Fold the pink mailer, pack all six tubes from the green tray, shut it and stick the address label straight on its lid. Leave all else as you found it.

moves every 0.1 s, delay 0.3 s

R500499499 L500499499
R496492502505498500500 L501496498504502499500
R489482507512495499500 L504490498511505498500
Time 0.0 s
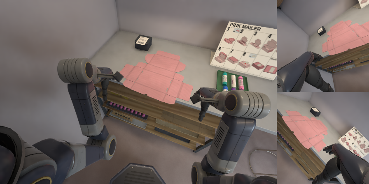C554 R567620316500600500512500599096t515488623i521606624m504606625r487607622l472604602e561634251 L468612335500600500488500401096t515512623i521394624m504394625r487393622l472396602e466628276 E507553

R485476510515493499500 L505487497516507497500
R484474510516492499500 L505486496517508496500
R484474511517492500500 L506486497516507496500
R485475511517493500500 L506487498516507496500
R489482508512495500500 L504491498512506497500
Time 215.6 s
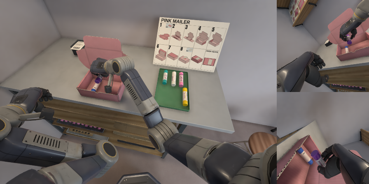C551 R451615372485584552406472518020t515528624i521563626m504563625r488557622l472559609e524615290 L415601315490593536525538411029t515475624i521431625m504432625r488431622l473429609e469623272 E494550

R498529500
R500528499
R501526499
R501520499500500501500
R500514499
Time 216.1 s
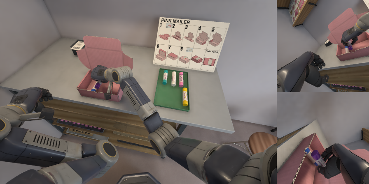C551 R448627373483583553406470518020t515528624i521563626m504563625r488557622l472559609e526619287 L415601315490593536525538411029t515475624i521431625m504432625r488431622l473429609e470623272 E494550

R496508500501500502500
R491503501501500504500
R488501501501500504500
R488500501501500504500
R492500500501500503500
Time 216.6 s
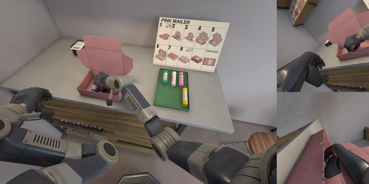C551 R447637373482583553407468518020t515528624i521563626m504563625r488557622l472559609e527621284 L415601315490593536525538411029t515475624i521431625m504432625r488431622l473429609e469623272 E494550

hold
hold
Rt503516496i499488496m501494498r500499500
hold
hold
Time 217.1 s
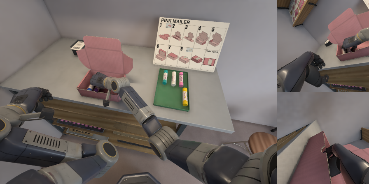C551 R442638374477581554409462518020t515528624i521563626m504564625r488558622l472559609e526620285 L415601315490593536525538411029t515475624i521431625m504432625r488431622l473429609e469623272 E494550

hold
hold
hold
hold
hold
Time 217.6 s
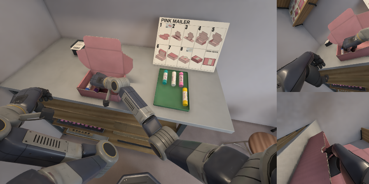C551 R442638374477581554409462518020t515528624i521563626m504563625r488557622l472559609e526620285 L415601315490593536525538411029t515475624i521431625m504432625r488431622l473429609e469623272 E494550

hold
hold
hold
hold
hold
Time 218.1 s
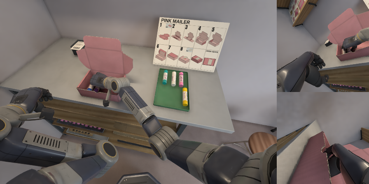C551 R442638374477581554409462518020t515528624i521563626m504563625r488557622l472559609e526620285 L415601315490593536525538411029t515475624i521431625m504432625r488431622l473429609e469623272 E494550

Rt502508498i500494498m500497499
Rt499500500i500499500m500499500
Rt500498500i500501500m500502500r500502500l500502500
Rt500497500i500503500m500503500r500503500l500503500
Rt501496500i500504500m500504500r500505500l500505500
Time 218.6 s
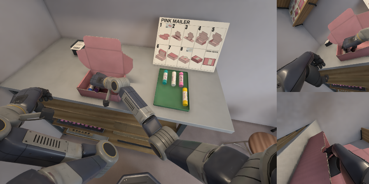C551 R442638374477581554409462518021t515528624i521563626m504564625r488557622l472559609e526620285 L415601315490593536525538411029t515475624i521431625m504432625r488431622l473429609e469623272 E494550

Rt501491500i500509499m500507499r500512500l500509500
Rt501487500i499511499m500508499r500511500l499515500
Rt501486501i500507500m500506500r500510500l500513500
Rt502487501r500508500
Rt502488501i500499500
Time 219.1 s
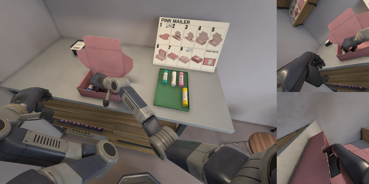C551 R442638374477581554409462518030t514525623i521571626m504570625r488566622l472567610e526620285 L415601315490593536525538411029t515475624i521431625m504432625r488431622l473429609e469623272 E494550

Rt503489501
Rt503489501
R502496499
R502484499t504490501e495497501
R504468499
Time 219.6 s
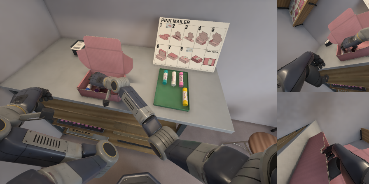C551 R442637374477581554409462518041t514519624i521575625m504575625r487576622l472577610e526620285 L415601315490593536525538411029t515475624i521431625m504432625r488431622l473429609e470623273 E494550

R507453498500500498500t500505500
R518452495499498496500t498508500
R533461492498495496500t498508500
R547476489498493496500t499505500
R557488488497492496500
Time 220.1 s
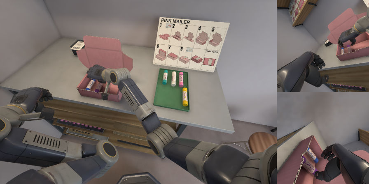C551 R444622373479582554408465517048t517512625i521575625m504575625r487576622l472577610e524618286 L415601315490593536525538411029t515475624i521431625m504432625r488431622l473429609e470623272 E494550

R561495488497492495500
R561498488498493494500
R561500489498494494500
R561501490498495494500
R561502491498497493500e517503500
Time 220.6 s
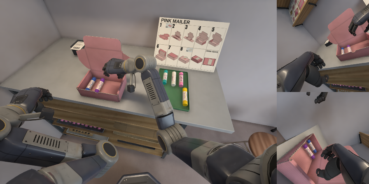C551 R472613367479585548404473506042t515518625i521575625m504575625r488576622l472577610e533620289 L415601315490593536525538411029t515475624i521431625m504432625r488431622l473429609e469623272 E494550

R561502491499498493500e516502500
R560503491499499493500
R560505492499501492500
R560505492500503491500
R560505492500504491500
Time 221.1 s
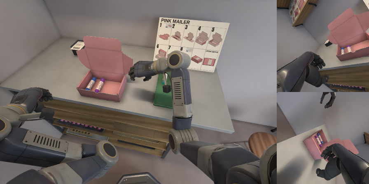C551 R506614362486588545401485500042t515518625i521575625m504575625r488576622l472577610e544623288 L415601315490593536525538411029t515475624i521431625m504432625r488431622l473429609e469624272 E494550

R560506492500505490500
R559506491500506489500
R558506490500508489500
R558506490500510489500
R549511491500509490500
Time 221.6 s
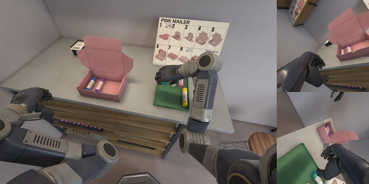C551 R539617359505589546400502507042t515518625i521575625m504575625r488576622l472577610e554625287 L415601315490593536525538411029t515475624i521431625m504432625r488431622l473429609e469624272 E494550

R533519493500506493500
R517518496500504495500
R506509498
hold
hold
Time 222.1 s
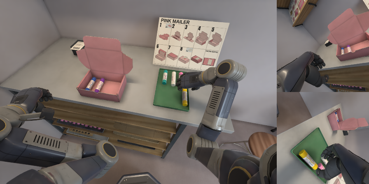C551 R565624354525586544404517521042t515518625i521575625m504575625r488576622l472577610e561627282 L415601315490593536525538411029t515475624i521431625m504432625r488431622l473429609e469624272 E494550

hold
hold
hold
R498499499
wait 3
R500510498
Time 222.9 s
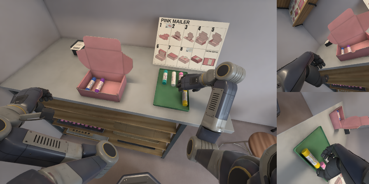C551 R566625354527586544404519522042t515518625i521575625m504575625r488576622l472577610e561628280 L415601315490593536525538411029t515475624i521431625m504432625r488431622l473429609e469624272 E494550

R501521498
R501522498
R501518499
R500517499500499500500
R500516499
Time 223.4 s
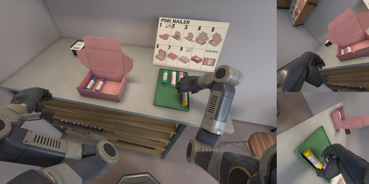C551 R566630354527586543404519522042t515518625i521575625m504575625r488576622l472577610e560630277 L415601315490593536525538411029t515475624i521431625m504432625r488431622l473429609e469624272 E494550

R500509499500500500500
hold
hold
Ri501502501
Rt500504500i501498501m500496500r500495499l500497500
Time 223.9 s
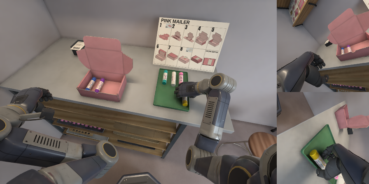C551 R566638354527586544404519522041t515518625i520574625m504575625r488576622l472577610e559632272 L415601315490593536525538411029t515475624i521431625m504432625r488431622l473429609e469624272 E494550

Rt500505500i501496501m500495500r500494499l500496500
Rt500505500i501495500m500495500r500494500
Rt500505500i501494500m500495500r500495500l500496500
Rt499505500i501494500m500495500r500496500l500496500
R501502499t499505500i501495500m500495500r500495500l500496500
Rt500505500i500495500m500495500r500495500l500495500
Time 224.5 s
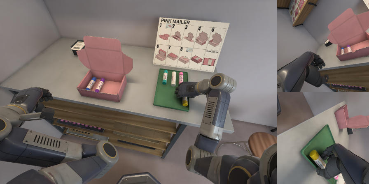C551 R566638354526586544404518522033t516523625i520571626m504570625r488571621l472574610e560632272 L415601315490593536525538411029t515475624i521431625m504432625r488431622l473429609e469624272 E494550

Rt500501500i500499500m500495500r500495500l500495500
Rm500494500r500495500l500494500
Rt501508498i500496499m500499499r500495500l500493500
Rt502516496i500493498m500499498
Rt502521494i500491497m500498498
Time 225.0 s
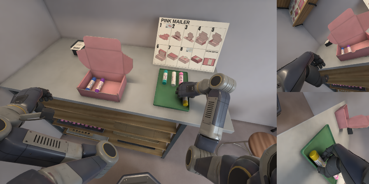C551 R566638354527586544404519522023t515527625i521565626m504564626r488563622l472567610e559632272 L415601315490593536525538411029t515475624i521431625m504432625r488431622l473429609e469624272 E494550

Rt502519494m500496498
Ri500490497m500495498
Rt502518495
R499500499
R500495499
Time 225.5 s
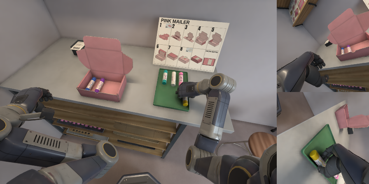C551 R566638354527586544404519522020t515529624i521564625m504563625r488559622l472560610e559632272 L415601315490593536525538411029t515475624i521431625m504432625r488431622l473429609e469624272 E494550

R500487499
R499473499t501511497i500492498m500497499
R494464500500500501500
R476469502500499503500
R458479505500499506500e488495513
R448483506501499507500e483496510
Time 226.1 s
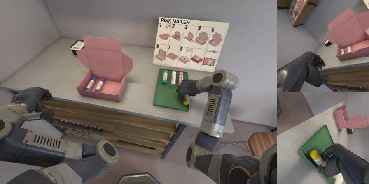C551 R566632354527586543404519522020t515529624i521565625m504563625r488559622l472560610e560630275 L415601315490593536525538411029t515475624i521431625m504432625r488431622l473429609e469624272 E494550

R445482506501499507500
R446480506501499507500
R447477505501499506500
R448476505501499506500i499491498
R448476506501499506500
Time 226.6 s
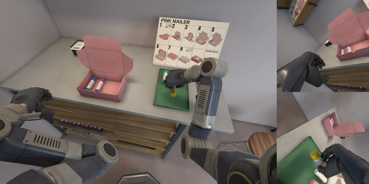C551 R544619357517588544402509520020t515529624i522565626m504563625r488559622l472560610e555627283 L415601315490593536525538411029t515475624i521431625m504432625r488431622l473429609e469624272 E494550

R446478506501499506500
R445481506502499506500
R445486507502500506500t502513496i499490497m501496499
R445491508502500506500t502515496i499489497
R444497509502500505500t502517495i499488496
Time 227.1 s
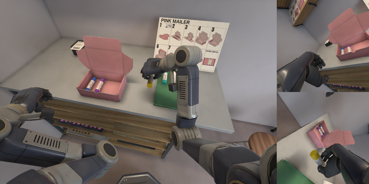C551 R513607361507589545402498519020t515529624i521565626m504563625r488559622l472560610e546621291 L415601315490593536525538411029t515475624i521431625m504432625r488431622l473429609e469624272 E494550

R444504509502500505500
R446512509503500505500
R447518510503500505500
R449523510503500504500
R454524509503501504500e483498494
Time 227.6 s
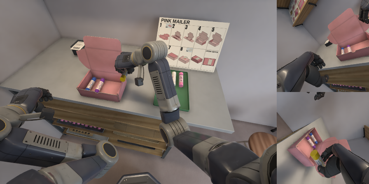C551 R482604366498588547403488519020t515529624i521564626m504563625r488559622l472560610e535616294 L415601315490593536525538411029t515475624i521431625m504432625r488431622l473429609e469624272 E494550

R473516505
R492506501
hold
Rt501511497i500491497m500497499
hold
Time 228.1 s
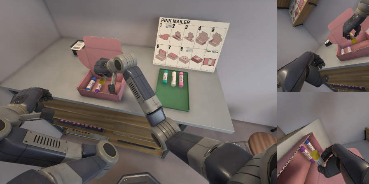C551 R457614370493586550404481519020t515529624i521564626m504563625r488559622l472560610e527615291 L415601315490593536525538411029t515475624i521431625m504432625r488431622l473429609e470624272 E494550

hold
R502500500t501512497
hold
hold
R502499499
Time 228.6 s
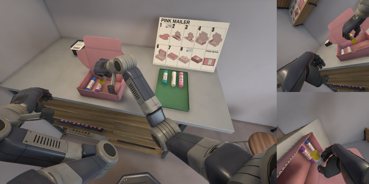C551 R457615371493586551404480519020t515529624i521564625m504563625r488559622l472560610e527615291 L415601315490593536525538411029t515475624i521431625m504432625r488431622l473429609e469624272 E494550

hold
hold
R492513501500500503500
R485526502501499506500
R489532501501499505500t502513497
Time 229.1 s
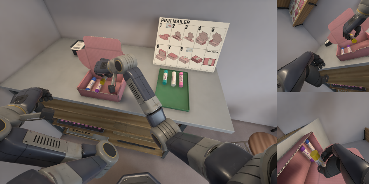C551 R457615371492586551404480519020t515529624i521564625m504563625r488559622l472560610e527615291 L415601315490593536525538411029t515475624i521431625m504432625r488431622l473429609e469624272 E494550

R496531500501500502500t502515496i499490497
R499529499t502513497i499491498
R500527499t501512497
R500521499
R498514499500500501500
